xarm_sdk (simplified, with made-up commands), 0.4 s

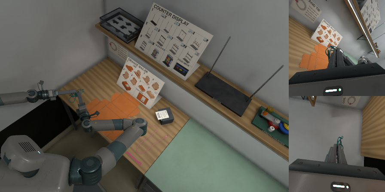R 632 -58 1141, 93 37 0, 0 0 -100, 5. L 650 -21 1157, 36 -91 -20, -46 -36 81, 2. Base. Camera -154 -392 2308, 57 -10 -82, -1 -99 11
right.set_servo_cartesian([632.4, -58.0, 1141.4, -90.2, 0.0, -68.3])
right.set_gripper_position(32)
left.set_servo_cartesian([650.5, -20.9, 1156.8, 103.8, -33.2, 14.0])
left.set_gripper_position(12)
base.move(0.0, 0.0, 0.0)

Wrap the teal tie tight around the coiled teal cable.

right.set_servo_cartesian([631.8, -58.3, 1141.6, -90.1, 0.1, -68.3])
right.set_gripper_position(0)
left.set_servo_cartesian([650.6, -21.0, 1157.0, 104.3, -32.9, 13.9])
left.set_gripper_position(79)
base.move(-0.1, -0.1, 0.0)
